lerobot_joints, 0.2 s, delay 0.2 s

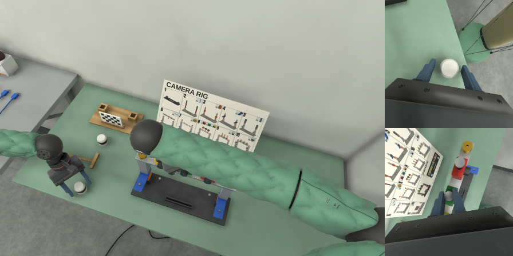R joints 103 50 -107 133 -108 103 -38, 602 -252 279, 25 -44 -86, -87 -49 -1, 20. L joints 60 56 -90 126 85 -63 -56, 488 127 28, -24 -40 -88, -86 51 0, 62. Torso joints 728. Base. Camera 270 -313 978, 55 10 -83, 28 -96 8
{"right_j1.pos": 102.8, "right_j2.pos": 50.0, "right_j3.pos": -106.8, "right_j4.pos": 132.7, "right_j5.pos": -107.6, "right_j6.pos": 103.5, "right_j7.pos": -38.3, "right_grip.pos": 18, "left_j1.pos": 60.0, "left_j2.pos": 56.2, "left_j3.pos": -89.7, "left_j4.pos": 126.0, "left_j5.pos": 85.2, "left_j6.pos": -62.7, "left_j7.pos": -56.4, "left_grip.pos": 56, "t1.pos": 727.8, "forward.pos": 0.0, "left.pos": 0.0, "turn_left.pos": 0.0}

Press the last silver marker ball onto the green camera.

{"right_j1.pos": 102.6, "right_j2.pos": 50.0, "right_j3.pos": -106.9, "right_j4.pos": 132.5, "right_j5.pos": -107.4, "right_j6.pos": 103.3, "right_j7.pos": -38.5, "right_grip.pos": 33, "left_j1.pos": 59.9, "left_j2.pos": 56.3, "left_j3.pos": -89.7, "left_j4.pos": 126.1, "left_j5.pos": 85.4, "left_j6.pos": -62.4, "left_j7.pos": -56.6, "left_grip.pos": 29, "t1.pos": 727.5, "forward.pos": -0.1, "left.pos": -0.1, "turn_left.pos": 0.0}
